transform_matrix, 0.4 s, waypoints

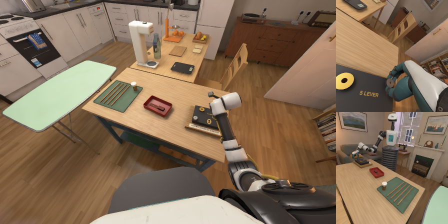R 488 -429 839, 0 0 -100, 72 -69 0, 18, tips 16 28 124, 24 62 126, 6 61 125, -10 43 56, -22 41 51. Base. Head -9 50. Camera 90 -17 1424, 60 -9 -80, -15 -99 0
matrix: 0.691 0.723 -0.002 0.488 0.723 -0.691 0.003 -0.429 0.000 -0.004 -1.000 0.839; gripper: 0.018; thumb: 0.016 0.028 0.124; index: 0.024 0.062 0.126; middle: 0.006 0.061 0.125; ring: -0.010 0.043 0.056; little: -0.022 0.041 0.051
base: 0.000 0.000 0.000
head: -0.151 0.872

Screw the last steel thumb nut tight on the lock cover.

matrix: 0.974 -0.227 -0.001 0.487 -0.227 -0.974 -0.003 -0.427 0.000 0.003 -1.000 0.839; gripper: 0.003; thumb: 0.018 0.039 0.121; index: 0.022 0.052 0.123; middle: 0.006 0.054 0.122; little: -0.021 0.041 0.052
